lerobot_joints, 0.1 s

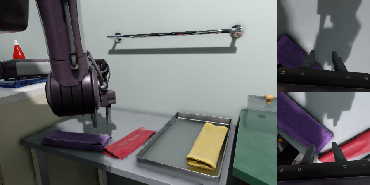R joints 7 -3 -31 86 27 -93 -45, 445 -50 802, 0 0 -100, 76 -65 0, 44. L joints 23 -5 -14 65 -19 -88 -97, 545 76 803, 1 0 -100, 75 -66 1, 44. Torso joints 810. Base. Camera -194 -456 1104, 90 35 -25, 35 -93 -4
{"right_j1.pos": 6.6, "right_j2.pos": -2.6, "right_j3.pos": -30.5, "right_j4.pos": 85.8, "right_j5.pos": 26.9, "right_j6.pos": -92.8, "right_j7.pos": -45.4, "right_grip.pos": 40, "left_j1.pos": 22.7, "left_j2.pos": -5.4, "left_j3.pos": -14.2, "left_j4.pos": 65.3, "left_j5.pos": -18.6, "left_j6.pos": -87.9, "left_j7.pos": -97.2, "left_grip.pos": 40, "t1.pos": 809.7, "forward.pos": 0.0, "left.pos": 0.0, "turn_left.pos": 0.0}

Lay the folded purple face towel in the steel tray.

{"right_j1.pos": 5.0, "right_j2.pos": -1.8, "right_j3.pos": -30.8, "right_j4.pos": 87.8, "right_j5.pos": 23.1, "right_j6.pos": -93.2, "right_j7.pos": -49.9, "right_grip.pos": 40, "left_j1.pos": 16.0, "left_j2.pos": -4.0, "left_j3.pos": -14.0, "left_j4.pos": 74.2, "left_j5.pos": -16.1, "left_j6.pos": -90.4, "left_j7.pos": -91.8, "left_grip.pos": 40, "t1.pos": 809.7, "forward.pos": -0.1, "left.pos": 0.0, "turn_left.pos": 0.0}
